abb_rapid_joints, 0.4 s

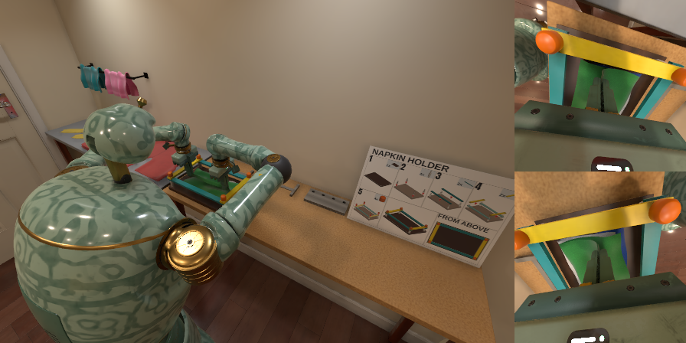R joints 118 12 -98 93 127 -99 21, 524 2 70, 7 1 -100, -100 -1 -7, 2. L joints 106 47 -82 112 127 -117 15, 520 203 73, 7 0 -100, 100 1 7, 2. Torso joints 172. Base. Camera -79 -517 687, 71 42 -57, 51 -86 0
T_ROB_R: MoveAbsJ [118.2,11.8,-98.2,93.2,127.2,-99.3,20.5], vmax, fine, tool0;
T_ROB_R: g_MoveTo 2.2;
T_ROB_L: MoveAbsJ [105.7,46.8,-82.2,111.9,127.3,-117.0,14.7], vmax, fine, tool0;
T_ROB_L: g_MoveTo 2.2;
Set_torso [171.9];
Set_base [0.0,0.0,0.0];

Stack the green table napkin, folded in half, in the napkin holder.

T_ROB_R: MoveAbsJ [117.5,12.0,-98.4,94.1,126.8,-98.7,20.9], vmax, fine, tool0;
T_ROB_R: g_MoveTo 3.0;
T_ROB_L: MoveAbsJ [104.9,47.6,-82.3,113.2,126.8,-116.2,14.8], vmax, fine, tool0;
T_ROB_L: g_MoveTo 2.7;
Set_base [0.0,0.1,0.0];
